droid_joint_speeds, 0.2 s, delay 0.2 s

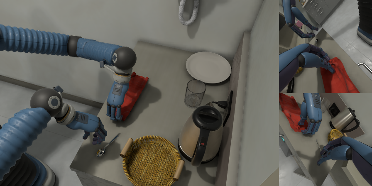R joints 98 11 -91 104 -122 75 -111, 639 231 832, -5 -3 -100, 87 48 -5, 20, tips 15 24 144, 23 59 142, 6 59 142, -11 60 137. L joints 37 51 -12 109 87 -96 -45, 641 404 778, -1 5 -100, -19 98 5, 27, tips 15 -20 145, 23 -62 142, 6 -63 143, -11 -62 137. Torso joints 234. Camera 1013 -76 1613, -31 56 -77, 88 48 -1

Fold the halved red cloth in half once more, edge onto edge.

[0.00, 0.00, 0.00, 0.00, 0.00, 0.00, 0.00, 0.82, 0.000, 0.000, 0.000, 0.000, 0.000, 0.000, 0.000, 0.000, 0.000, 0.000, 0.000, 0.000, 0.07, 0.03, 0.02, -0.02, 0.05, -0.05, 0.01, 0.76, 0.000, 0.000, 0.000, 0.000, 0.000, 0.000, 0.000, 0.000, 0.000, 0.000, 0.000, 0.000, 0.000]
